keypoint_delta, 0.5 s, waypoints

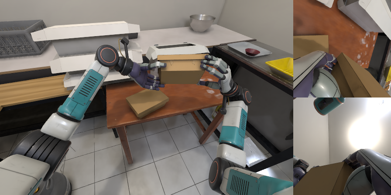R 199 255 386, -90 -9 43, -10 -91 -40, 93, tips 16 -15 120, 21 100 120, 4 99 123, -12 108 117, -28 94 102. L 67 273 403, 98 -3 -17, -10 -90 -43, 93, tips 15 17 118, 21 -110 116, 4 -98 123, -12 -96 119, -28 -100 99. Camera 474, 0 71 71, 100 0 0

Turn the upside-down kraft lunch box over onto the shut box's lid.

R500499500499493497500510505t497510501i500494502m500489500r500496502 L500500500501509503499493496t501469505i499518506m500510501r500498500l500504502
